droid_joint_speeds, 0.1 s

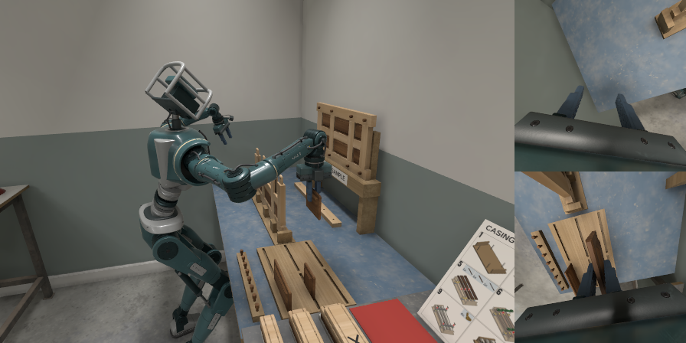R joints 117 87 -99 96 92 -108 -66, 365 -516 264, 0 -1 -100, 97 -26 0, 15. L joints 103 86 -79 122 84 -94 -21, 407 400 291, 40 11 -91, -74 -55 -39, 59. Torso joints 330. Base. Camera -222 -1267 692, 42 85 -33, 89 -45 -3

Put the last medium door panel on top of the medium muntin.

[0.52, -0.32, -0.45, 0.37, 0.35, 0.03, 0.73, 1.00, -0.01, 0.01, -0.01, 0.01, -0.01, 0.02, 0.00, 0.47, 0.006, 0.000, 0.000, 0.00]
